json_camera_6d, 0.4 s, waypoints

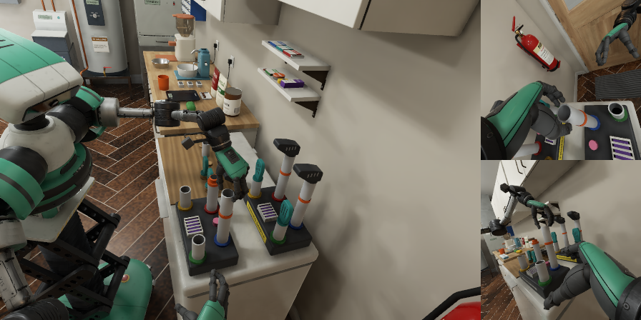R -109 331 676, -39 -18 90, 76 -61 21, 96, tips 15 -12 123, 21 106 124, 4 106 125, -13 107 122, -28 104 102. L -35 95 802, -12 79 61, -76 -47 46, 45, tips 15 -16 125, 24 -76 126, 6 -75 126, -10 -43 57, -22 -41 52. Base. Camera 857, 12 -79 -60
{"right": {"position": [-0.109, 0.331, 0.676], "rotation": [-0.514, -0.773, -0.371, 0.765, -0.609, 0.210], "gripper": 0.096, "thumb": [0.015, -0.012, 0.123], "index": [0.021, 0.106, 0.124], "middle": [0.004, 0.106, 0.125], "ring": [-0.013, 0.107, 0.122], "little": [-0.028, 0.104, 0.102]}, "left": {"position": [-0.035, 0.095, 0.802], "rotation": [-0.644, 0.404, -0.649, -0.756, -0.467, 0.459], "gripper": 0.045, "thumb": [0.015, -0.016, 0.125], "index": [0.024, -0.076, 0.126], "middle": [0.006, -0.075, 0.126], "ring": [-0.010, -0.043, 0.057], "little": [-0.022, -0.041, 0.052]}, "base": [0.000, 0.000, 0.000]}

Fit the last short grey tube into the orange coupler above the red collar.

{"right": {"position": [-0.109, 0.331, 0.676], "rotation": [-0.514, -0.773, -0.371, 0.765, -0.609, 0.210], "gripper": 0.096, "thumb": [0.015, -0.012, 0.123], "index": [0.021, 0.106, 0.124], "middle": [0.004, 0.106, 0.125], "ring": [-0.013, 0.107, 0.122], "little": [-0.028, 0.104, 0.102]}, "left": {"position": [-0.044, 0.031, 0.834], "rotation": [-0.633, 0.411, -0.656, -0.765, -0.461, 0.449], "gripper": 0.063, "thumb": [0.015, -0.008, 0.125], "index": [0.024, -0.086, 0.126], "middle": [0.006, -0.085, 0.126], "ring": [-0.010, -0.041, 0.065], "little": [-0.021, -0.039, 0.058]}, "base": [0.000, 0.000, 0.000]}
